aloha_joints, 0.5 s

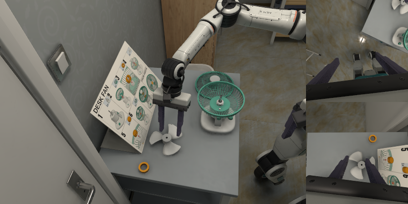R joints 101 41 -112 74 -70 61 -20, 609 -240 132, 20 24 -95, 74 -67 -1, 59. L joints 116 30 -84 107 118 -101 81, 361 94 326, 0 0 -100, 0 -100 0, 128. Torso joints 348. Base. Camera 754 259 926, -13 -63 -76, -94 33 -12
[2.031, 0.528, -1.461, 1.872, 2.061, -1.764, 1.414, 1.00, 1.771, 0.723, -1.960, 1.297, -1.230, 1.067, -0.357, 0.46, 0.348, 0.000, 0.000, 0.000]

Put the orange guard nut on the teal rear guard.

[2.031, 0.528, -1.461, 1.872, 2.061, -1.764, 1.414, 1.00, 1.645, 0.613, -1.971, 1.154, -1.313, 0.802, -0.104, 0.46, 0.348, 0.000, 0.000, 0.000]
